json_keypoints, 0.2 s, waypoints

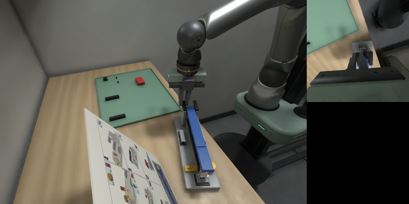R 548 55 107, 1 0 -100, -94 34 0, 10. Camera 801 447 469, -26 -74 -62, -94 35 -2
{"arm": {"points": [547.7, 54.5, 226.6, 562.2, 49.9, 106.6, 534.4, 60.1, 106.5]}}

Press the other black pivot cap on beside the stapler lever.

{"arm": {"points": [548.6, 54.4, 226.6, 557.7, 51.4, 106.5, 539.0, 58.6, 106.6]}}
